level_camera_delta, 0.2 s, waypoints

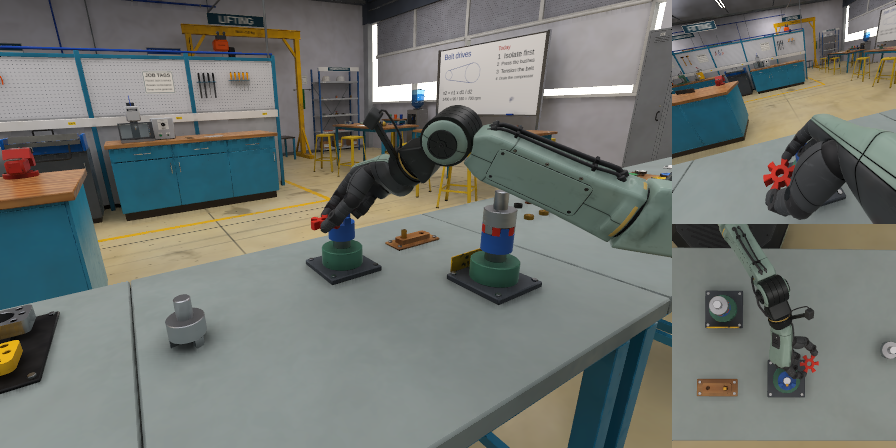R -21 199 643, -70 71 -3, -5 0 100, 31, tips 20 21 149, 20 89 150, 8 54 76, -14 51 67. Camera 336, -1 31 95, 100 4 0

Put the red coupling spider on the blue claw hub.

R515488539500504500485t501518497i502482497m500500500r500500500
